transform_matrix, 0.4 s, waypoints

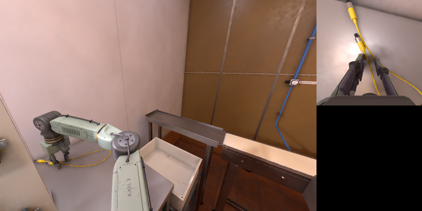R 819 265 902, 13 11 -99, 68 -74 0, 29. Base. Head -22 19. Camera 242 -36 1353, 87 -36 -33, -38 -92 0
matrix: 0.724 0.678 0.128 0.819 0.668 -0.735 0.113 0.265 0.171 0.003 -0.985 0.902; gripper: 0.029
base: 0.000 0.000 0.000
head: -0.391 0.338

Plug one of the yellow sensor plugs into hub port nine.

matrix: 0.774 0.618 0.136 0.832 0.610 -0.786 0.103 0.282 0.171 0.003 -0.985 0.901
